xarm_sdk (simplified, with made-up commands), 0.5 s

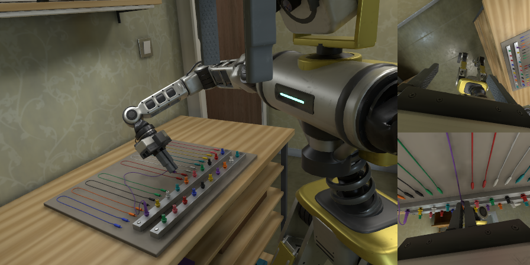R 278 -409 868, -41 52 -74, -74 -67 -6, 6. L 295 173 1268, 0 0 -100, 0 -100 0, 110. Base. Camera 411 460 1312, -24 -90 -36, -95 29 -10
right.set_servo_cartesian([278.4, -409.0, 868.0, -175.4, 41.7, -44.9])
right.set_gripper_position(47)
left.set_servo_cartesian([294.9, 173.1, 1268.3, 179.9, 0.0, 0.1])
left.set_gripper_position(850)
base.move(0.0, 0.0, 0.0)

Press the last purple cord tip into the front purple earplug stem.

right.set_servo_cartesian([236.2, -403.7, 917.8, -140.4, 20.5, 3.1])
right.set_gripper_position(1)
left.set_servo_cartesian([294.7, 173.2, 1268.4, 179.9, 0.0, 0.1])
